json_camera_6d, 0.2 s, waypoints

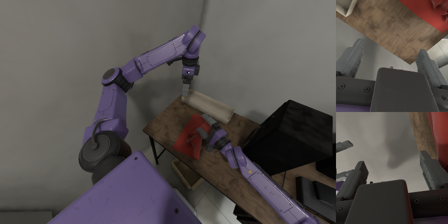R 180 60 592, -47 -61 64, -7 75 66, 94. L 91 -127 570, 0 65 76, -19 74 -64, 94. Base. Camera 596, 0 -65 -76
{"right": {"position": [0.180, 0.060, 0.592], "rotation": [0.877, -0.264, 0.401, -0.074, 0.751, 0.657], "gripper": 0.094}, "left": {"position": [0.091, -0.127, 0.570], "rotation": [0.981, 0.148, -0.124, -0.193, 0.742, -0.643], "gripper": 0.094}, "base": [0.000, 0.000, 0.000]}

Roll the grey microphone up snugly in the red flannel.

{"right": {"position": [0.180, 0.067, 0.600], "rotation": [0.882, -0.267, 0.388, -0.060, 0.754, 0.654], "gripper": 0.094}, "left": {"position": [0.091, -0.127, 0.570], "rotation": [0.982, 0.142, -0.120, -0.186, 0.747, -0.638], "gripper": 0.094}, "base": [0.000, 0.000, 0.000]}
